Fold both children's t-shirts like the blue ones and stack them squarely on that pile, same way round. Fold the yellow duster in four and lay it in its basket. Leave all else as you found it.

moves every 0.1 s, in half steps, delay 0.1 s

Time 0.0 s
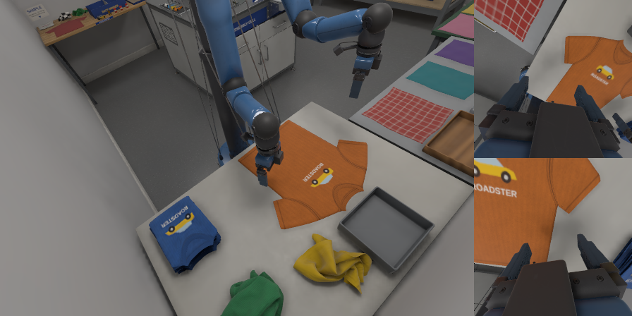C551 R498673363500600500452500412094e472631437 L583642426500600500452500412094e547609493

hold
B501498495
B504491483
B507483468
B509475453
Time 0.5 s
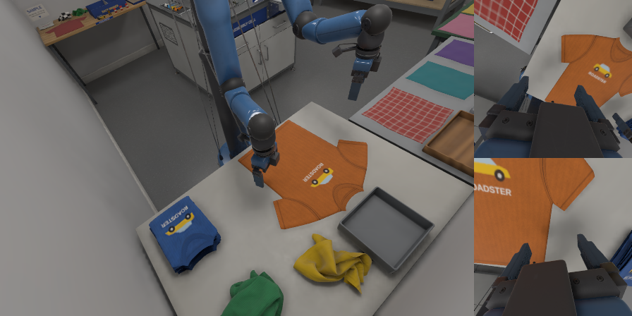C551 R493672361500600499449499414094e470631436 L580642421500600499449499414094e547609489

B511469442
B512465435
B513464433
B512466435
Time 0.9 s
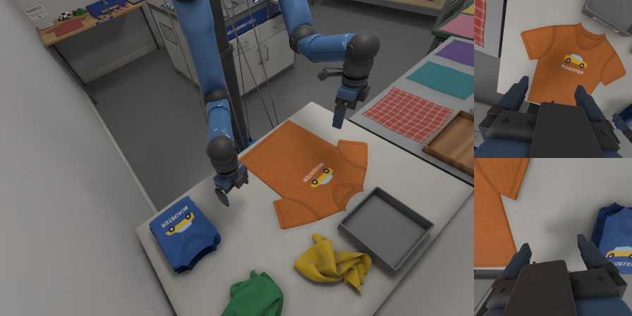C551 R462673344500600500434500425094e455631424 L559642386500600500434500425094e540609464

B511470442
B509475452
R502496505 B506482465
B503490480
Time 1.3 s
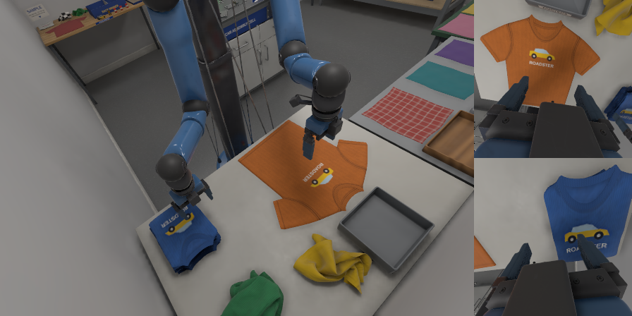C551 R432673335500600500423500437094e438631414 L535642360500600500423500437094e528609438

hold
hold
hold
hold
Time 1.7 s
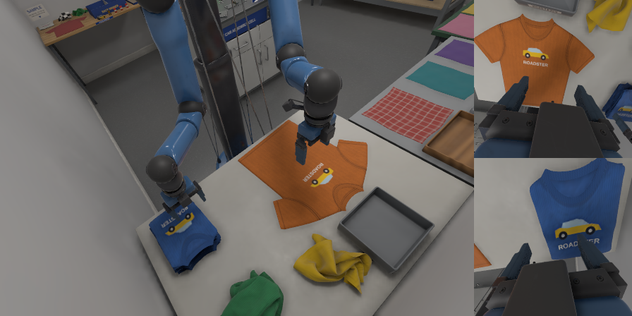C551 R428673335500600500421500438094e434631413 L532642358500600500421500438094e525609434

hold
hold
hold
hold
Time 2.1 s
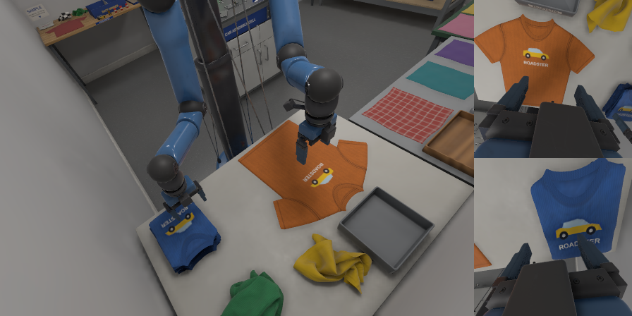C551 R428673335500600500421500438094e434631413 L531642358500600500421500438094e525609434

hold
hold
R513498500500494500500 L505510503498506499500
R525498500500488500495 L511522506499512497495
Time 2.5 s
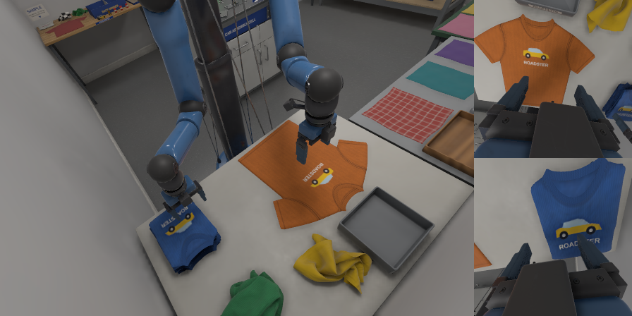C551 R429673335500600500422500438094e434631413 L532642358500600500421500439094e525609434

R538496500500482500500 L516534508499518497500
R551496502500476500492 L521540511497522496492
R560496502500472500500 L527546517496526495500
R564496502500470500491 L530546516496528495496
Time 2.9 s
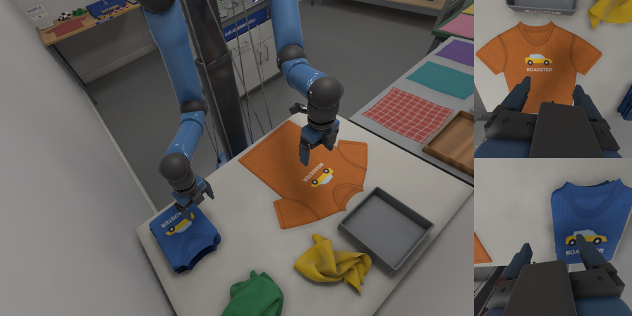C551 R439672335500600500432500426086e435631413 L536650360502600498413501452086e526612438

R567498501500470500500 L530544516496530495500
R567498501501472498497 L530542516496530495496
R566498498501472498500 L532536517497528496500
R568500499498470499496 L533532519499528497496
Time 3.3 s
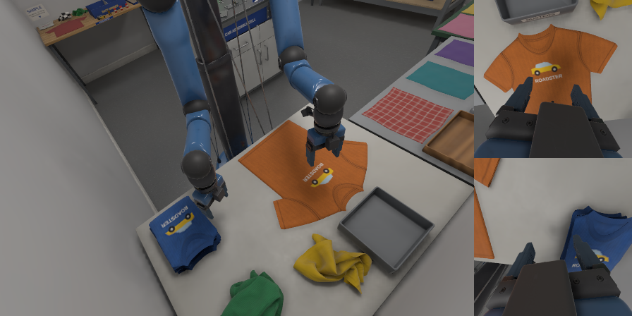C551 R454672335500600500451500413079e438630411 L543660364504600494404503473078e528616444

R571502503498470499500 L535528520501530498500
R573504502500470500496 L539526520503530499496
R574506500501470498500 L541522521502528501500
R576508501501472498496 L543520522502528501496
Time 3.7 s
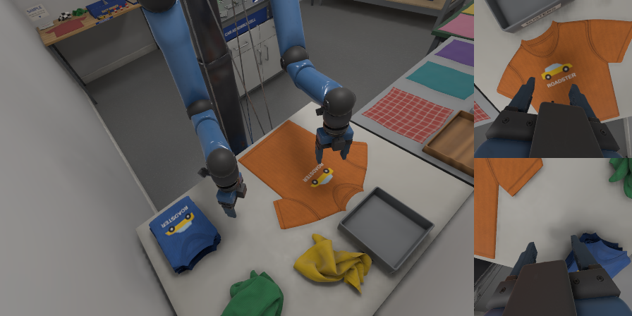C551 R470673334499600500473500404071e442630408 L551667368504600494400504495070e530619448

R578508502500472500500 L542518524504530500500
R576510501500470500496 L543518525504530500496
R577512500499470497500 L546516524502530501500
R576514501501470498496 L544516523502530501496
